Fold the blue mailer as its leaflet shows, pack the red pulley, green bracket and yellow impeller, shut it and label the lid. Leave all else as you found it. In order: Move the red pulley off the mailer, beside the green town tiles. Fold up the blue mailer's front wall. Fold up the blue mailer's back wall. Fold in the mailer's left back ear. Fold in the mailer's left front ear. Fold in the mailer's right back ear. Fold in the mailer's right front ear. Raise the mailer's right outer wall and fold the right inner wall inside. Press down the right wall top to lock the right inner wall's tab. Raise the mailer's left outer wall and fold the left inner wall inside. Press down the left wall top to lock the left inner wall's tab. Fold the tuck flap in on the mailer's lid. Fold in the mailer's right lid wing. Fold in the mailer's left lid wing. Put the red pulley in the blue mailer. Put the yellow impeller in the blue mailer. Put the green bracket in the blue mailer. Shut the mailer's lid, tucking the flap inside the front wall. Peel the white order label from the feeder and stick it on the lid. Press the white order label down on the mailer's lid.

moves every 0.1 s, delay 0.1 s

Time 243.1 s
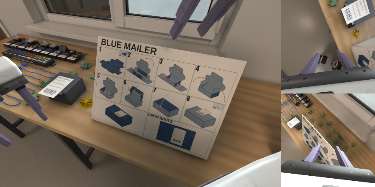C545 R530531338482591537595506531064e604513304 L430579303498600500557501582076e383529248

R514513546496504501500 L515503552500495498500
R514522544496504500500 L516505553500496499500
R514529540496503500500e502510502 L516506552501496499500
R513534536496503499500 L515509552501495498500
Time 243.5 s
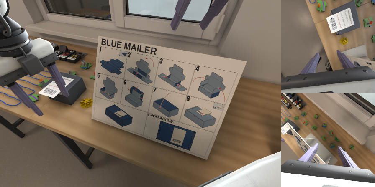C545 R536538354483593532596508526084e604517306 L436580322500600499552501585076e397528263

R512538532496504499500 L514514550500495498500
R511542528495504498500 L512526542500495499500
R512543525495504498500 L510533532501495499500
R511545520496503498500 L505523518
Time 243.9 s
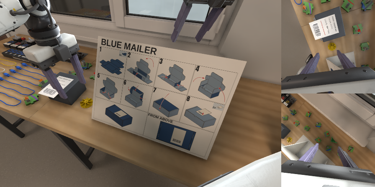C545 R541556368487596525598508520084e603523308 L442589341503600497545501589076e415532274

R511547517496503497500 L501509507
R511549513495504496500 L500501501501500500500
R509550510495504496500
R506551506496504495500e494510505
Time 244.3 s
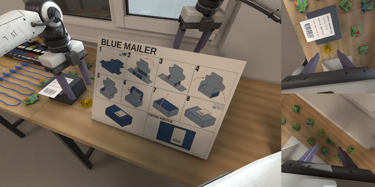C545 R546577375493598518599505514084e602530311 L443593344503600498544500590076e416533275

R505547503496503495500
R503528502498502497500
hold
hold
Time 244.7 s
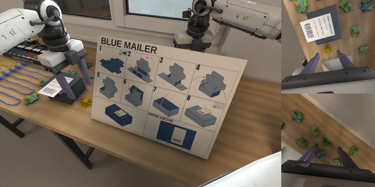C545 R548592376499599514599500510084e600532312 L443592344503600499544500590076e416533275

hold
hold
hold
R499516502500497500500 L501516500
R499532505500495500500 L501531500
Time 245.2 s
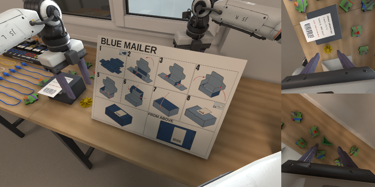C545 R548592376498599514599500511084e600532312 L443593345503600499544500590076e416534275

R499536506499496500500 L501537500
R499530505 L501531500
R499522503 L501522499
R500515502 L500514499
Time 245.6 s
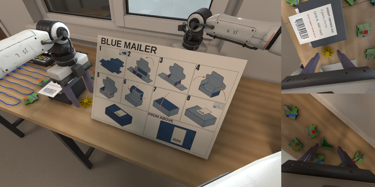C545 R548608379498599513599500516084e598537313 L443608344503600498544500590076e415541274

L500507500
hold
R500499500
R500500500501500500460 L500499500500500500460
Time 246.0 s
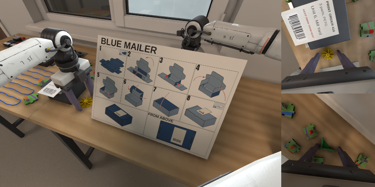C545 R547609379498599513599500516084e598538313 L443610344503600499544500590076e415542274

R500500500501500500460 L500499500500500500460
R500500500500500500460 L500500500500500500460
R500500500500500500460 L500500500500500500460
R500500500500500500460 L500501500500500500490
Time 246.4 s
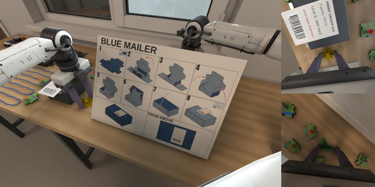C545 R547609379498599514599500516059e599538313 L443609344503600499544500590050e415542274

R500500500500500500490 L500501500500500500490
R500500500500500500490 L500501500500500500490
R500500501500500500490
hold
R500500500
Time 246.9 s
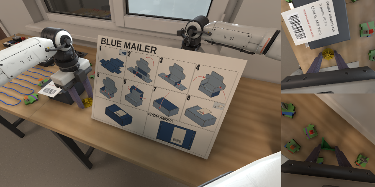C545 R547609379498599514599500516059e599538313 L443609344503600499544500590050e415542274

hold
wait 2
R500483500 L500485500
R500467499 L499470499
R500460498 L498461492502503499500
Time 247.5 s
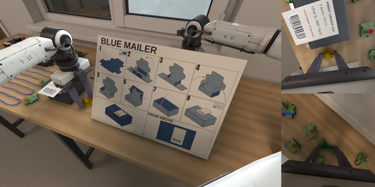C545 R547602379498599514599500516059e599535313 L443603344503600499544500590050e415538274

R500462497 L496463482503506499500
R498458493501498502500 L492468471504507499500
R497453487502496504500 L490473462505508499500
R495451482503496505500e514484489 L489477457504509500500
